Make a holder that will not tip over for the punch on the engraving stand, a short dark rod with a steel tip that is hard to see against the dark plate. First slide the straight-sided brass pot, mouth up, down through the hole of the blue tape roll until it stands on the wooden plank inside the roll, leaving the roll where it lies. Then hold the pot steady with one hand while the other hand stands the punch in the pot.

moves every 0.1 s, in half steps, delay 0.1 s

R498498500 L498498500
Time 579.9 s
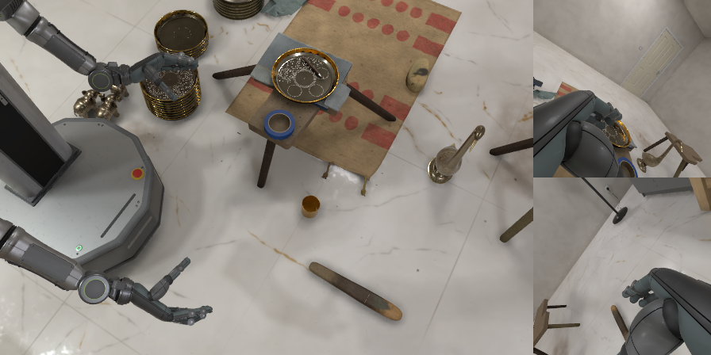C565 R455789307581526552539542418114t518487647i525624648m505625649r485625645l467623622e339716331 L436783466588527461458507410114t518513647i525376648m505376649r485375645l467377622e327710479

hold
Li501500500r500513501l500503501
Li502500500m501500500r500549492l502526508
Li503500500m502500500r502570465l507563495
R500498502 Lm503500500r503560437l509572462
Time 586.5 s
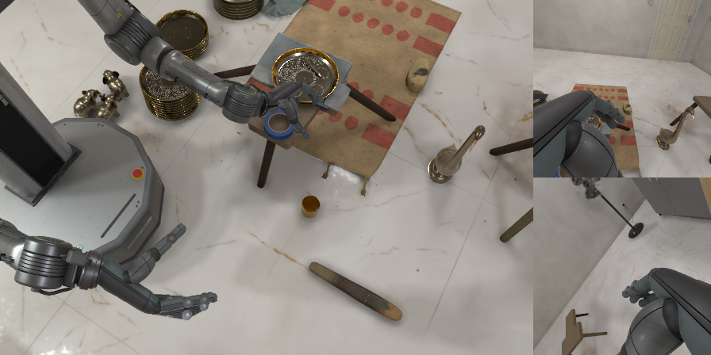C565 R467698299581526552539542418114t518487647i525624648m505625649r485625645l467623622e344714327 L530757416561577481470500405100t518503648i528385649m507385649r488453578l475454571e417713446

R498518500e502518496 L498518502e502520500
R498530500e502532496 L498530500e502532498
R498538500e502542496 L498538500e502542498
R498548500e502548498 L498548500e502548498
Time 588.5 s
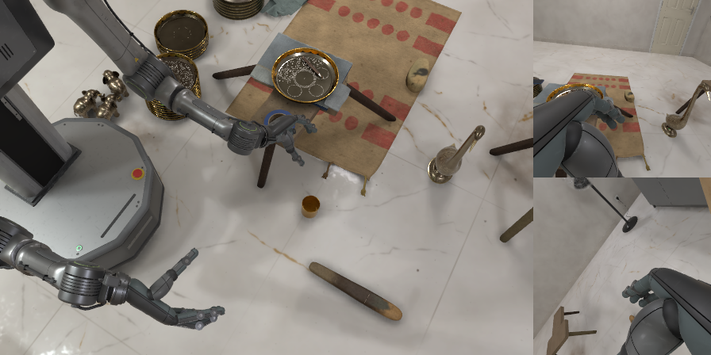C565 R467739299581526552539542418114t518487647i525624648m505625649r485625645l467623622e343753327 L530798416561577481470500405100t518503648i528385649m507385649r488453578l475454571e417752446

R498550500e502552498 L500550500e502552500
R498552500e502552498 L500550500e502552500
R498550500e502552498 L500550500e502552500
R498552500e502552498 L498550500e502552500
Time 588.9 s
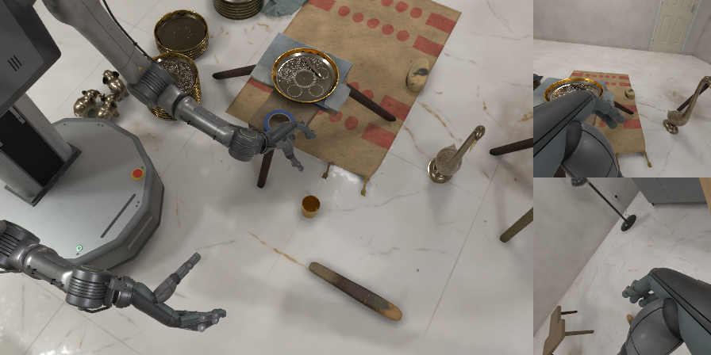C565 R467750299581526552539542418114t518487647i525624648m505625649r485625645l467623622e343763327 L530808416561577481470500405100t518503648i528385649m507385649r488453578l475454571e417761446

R498550502e502552498 L498548500e502552500
R498550502e502552498 L498550500e502552500
R498552502e502552498 L500552500e502552500
R498550500e502552498 L500550500e502552500
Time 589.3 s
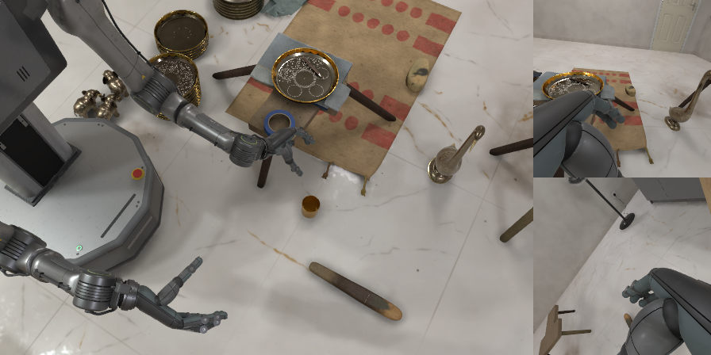C565 R467757299581526552539542418114t518487647i525624648m505625649r485625645l467623622e343772327 L530816416561577481470500405100t518503648i528385649m507385649r488453578l475454571e417771446

R498544500e504550496 L500544500e502552500
R498536500e506546494 L498534500e502550502
R498524500e506534494 L498524502e502536502
L498512502e502520500
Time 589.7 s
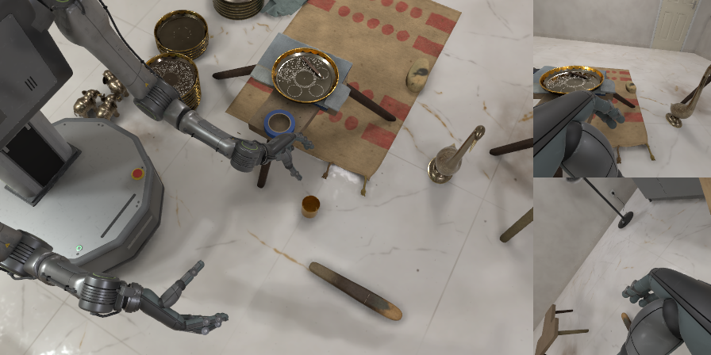C565 R467766299581526552539542418114t518487647i525624648m505625649r485625645l467623622e344781327 L530825416561577481470500405100t518503648i528385649m507385649r488453578l475454571e417780446

hold
hold
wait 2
R500504500 L500502500
R500510500e502510498 L500510500e502510498
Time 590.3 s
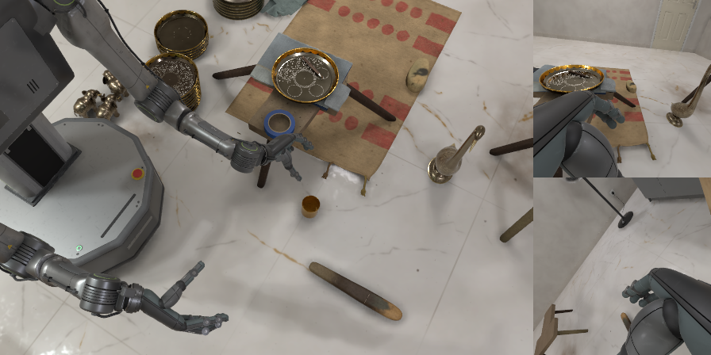C565 R467767299581526552539542418114t518487647i525624648m505625649r485625645l467623622e344783326 L530826416561577481470500405100t518503648i528385649m507385649r488453578l475454571e417782446

R498522500e502522498 L500520500e502522498
R498534500e502536498 L498532500e502536500
R498544500e502544498 L498542500e500544500
R498554500e500550500 L498554500e500550498
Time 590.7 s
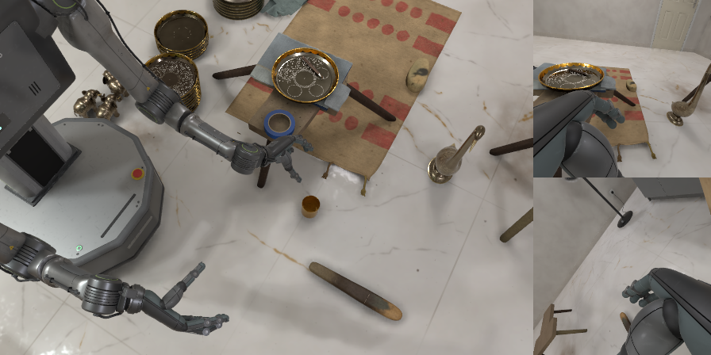C565 R467770299581526552539542418114t518487647i525624648m505625649r485625645l467623622e344786326 L530829416561577481470500405100t518503648i528385649m507385649r488453578l475454571e417785446

R498564500e498554502 L500564500e502552498
R498562500e498554502 L500562500e502552498
R498558502e500554502 L500556500e502552498
R498552502e502552500 L498550500e500552500
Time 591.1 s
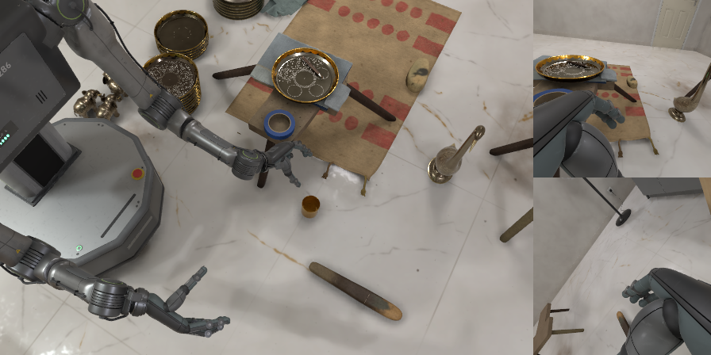C565 R467781299581526552539542418114t518487647i525624648m505625649r485625645l467623622e343795327 L530840416561577481470500405100t518503648i528385649m507385649r488453578l475454571e417794446

R498552502e502552500 L498550500e500552500
R500548500e502550498 L498550500e502552500
R500550500e502550498 L500550500e502552500
R500548500e502550496 L500548500e502552500
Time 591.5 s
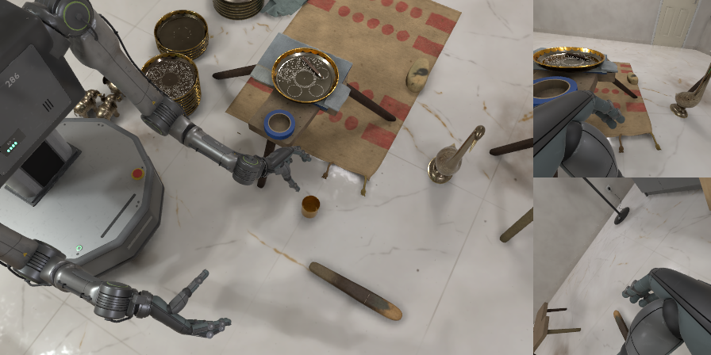C565 R467789299581526552539542418114t518487647i525624648m505625649r485625645l467623622e343804327 L530848416561577481470500405100t518503648i528385649m507385649r488453578l475454571e417803446

R498552500e502552498 L500550500e502552500
R498548500e502552498 L500548500e502552500
R498550500e502552498 L500550500e502552500
R498552500e500552498 L500552500e502552500
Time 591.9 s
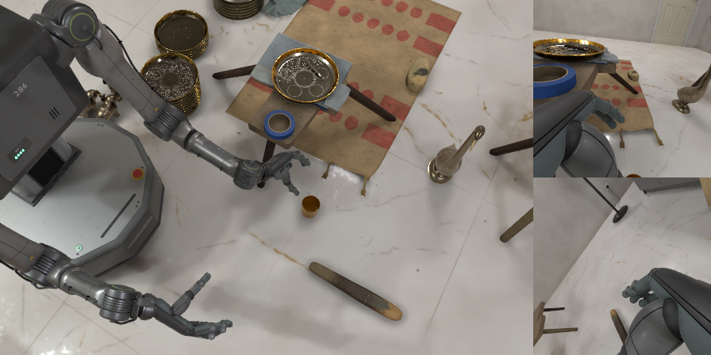C565 R467798299581526552539542418114t518487647i525624648m505625649r485625645l467623622e343813327 L530857416561577481470500405100t518503648i528385649m507385649r488453578l475454571e417812446

R498554500e500552498 L498552500e500552500
R498550500e502552498 L498550500e500552500
R500550500e502552498 L498550500e500552500
R500548500e502552498 L500550500e502552500
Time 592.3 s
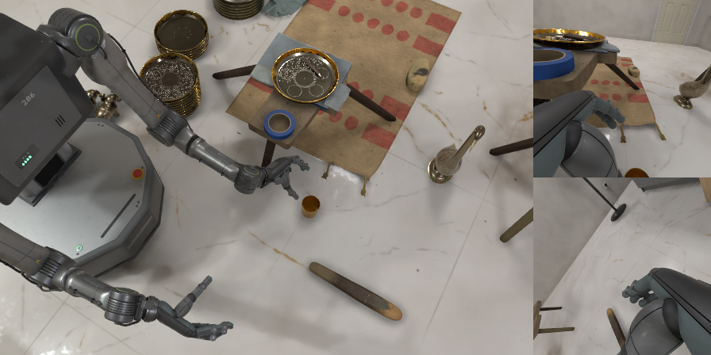C565 R467808299581526552539542418114t518487647i525624648m505625649r485625645l467623622e343823327 L530866416561577481470500405100t518503648i528385649m507385649r488453578l475454571e417821446

R500550500e502552498 L500550500e502552500
R498552500e500552500 L500550500e502552500
R498552500e500552500 L500550500e500552500
R498550500e500552498 L500548500e500552500
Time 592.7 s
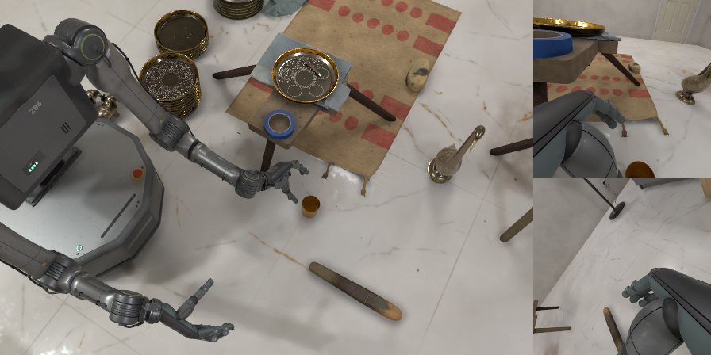C565 R467816299581526552539542418114t518487647i525624648m505625649r485625645l467623622e343832327 L530875416561577481470500405100t518503648i528385649m507385649r488453578l475454571e417830446

R500546500e502552498 L500546500e500552500
R500538500e506550496 L500538500e500552502
R500528500e506540496 L498528500e500542502
R498516500e504526496 L498516500e500528502
